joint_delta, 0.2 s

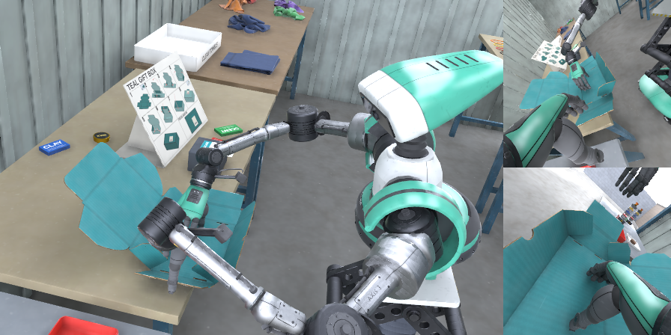R joints 85 33 -87 83 102 -52 -42, 542 -18 817, 1 1 -100, 13 99 2, 86, tips 16 -3 126, 21 100 125, 4 95 126, -13 100 122, -28 99 105. L joints 71 63 -41 89 109 -93 -57, 502 303 984, -1 0 -100, -15 99 0, 81, tips 15 1 124, 21 -96 125, 4 -95 125, -12 -96 122, -28 -97 106. Torso joints 204. Base. Camera 306 1053 1683, 9 -86 -50, -98 -17 12

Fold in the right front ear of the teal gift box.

R500499499499499496502508t500495499i500500500m500508500r500500500l500501500 L514459493509480510536498t500498500i500502501m500502500r500501500l500502501 B500500500
